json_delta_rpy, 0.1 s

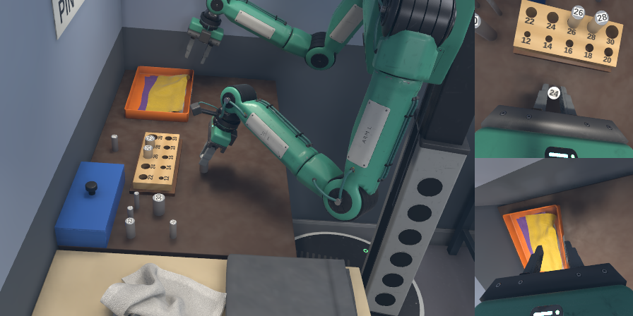R 634 -302 125, 31 6 -95, -93 -18 -31, 45. L 494 148 53, 37 7 -93, 20 -98 1, 23. Base. Camera 272 1252 899, 9 -80 -60, -98 -18 8

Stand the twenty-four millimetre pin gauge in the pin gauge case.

{"left": {"position": {"x": 0.3, "y": 0.6, "z": 7.6}, "rotation": {"roll": -0.1, "pitch": 0.3, "yaw": -0.3}, "grip": 0.12}}
